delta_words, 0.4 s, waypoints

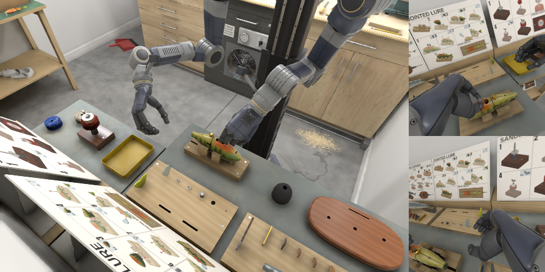R -133 583 561, 62 67 -41, -55 0 -84, 38, tips 15 20 124, 21 73 125, 4 73 125, -13 74 121, -28 76 110. L 70 578 508, -34 91 22, 55 0 84, 1, tips 15 -35 125, 16 -58 126, 6 -44 66, -10 -42 59, -22 -40 53. Base. Camera 1569, 1 75 66, 100 -2 0

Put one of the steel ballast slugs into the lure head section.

R right 0 open 1t500500500m500500500r500499500l500500500 L left 2 down 6 away 2 tipaway 0 close 1t500492497i501507498m500500501r500500500l500501502 B500500500
